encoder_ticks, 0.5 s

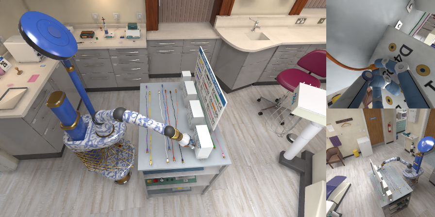R joints 37 46 20 63 6 30 -28, 758 -273 950, 72 -5 -69, 69 -4 72, 21, tips 0 29 102, 8 -11 140, -12 -6 142. Torso joints 410. Base. Camera 485 -796 1968, 6 65 -75, 100 -8 2
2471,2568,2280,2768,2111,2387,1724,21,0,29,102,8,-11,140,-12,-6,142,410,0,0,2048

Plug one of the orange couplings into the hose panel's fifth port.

2450,2565,2257,2773,2107,2368,1756,6,0,29,102,-8,-1,136,7,-3,134,410,0,0,2048
